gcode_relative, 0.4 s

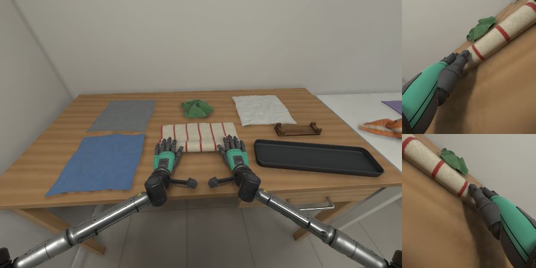R 528 -116 832, 48 2 -88, 88 4 48, 28, tips 55 104 74, 27 141 99, 4 153 102, -18 145 97, -40 123 85. L 514 118 834, 47 2 -88, -88 -4 -47, 28, tips 56 -104 74, 27 -141 99, 4 -153 102, -17 -145 97, -40 -123 85. Base. Head 0 40. Camera 107 0 1386, 73 0 -68, 0 -100 0

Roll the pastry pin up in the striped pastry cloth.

T1 G91 G1 X14.2 Y1.2 Z-0.9 A0.0 B0.0 C0.0 S27.7
T1 M100 (index) 0.2 1.3 -1.7
T2 G91 G1 X13.9 Y0.1 Z-0.5 A0.0 B0.0 C0.0 S28.0
T2 M100 (index) 0.1 -4.0 -4.6
